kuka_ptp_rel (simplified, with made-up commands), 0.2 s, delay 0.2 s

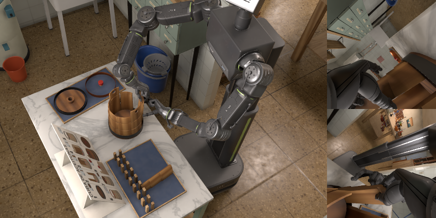R joints 71 32 -102 75 124 -75 -151, 452 -102 193, 9 43 -90, -99 14 -3, 1, tips 12 31 104, 20 44 106, 6 45 105, -9 35 47, -18 34 43. L joints 32 15 -97 69 -105 -38 62, 447 -98 119, 96 -28 -5, 28 96 -1, 81, tips 12 8 104, 20 -86 105, 5 -87 106, -8 -34 51, -19 -34 46. Torso joints 922. Base. Camera 836 906 1637, -26 -52 -82, -92 38 6

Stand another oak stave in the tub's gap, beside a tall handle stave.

R: PTP_REL {A1 -0.02, A2 -0.06, A3 0.02, A4 -0.17, A5 0.03, A6 -0.07, A7 -0.09}
R: GRIP(0.0)
L: PTP_REL {A1 -0.65, A2 0.42, A3 0.13, A4 1.01, A5 0.28, A6 -0.05, A7 -1.14}
L: GRIP(78.6)
